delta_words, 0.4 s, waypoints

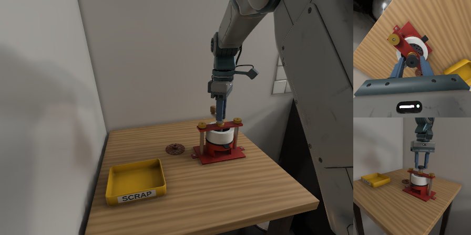R 143 250 576, 1 100 0, -42 0 -91, 39. Camera 407, -1 41 91, 100 4 0

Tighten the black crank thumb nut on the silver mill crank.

R ccw 55
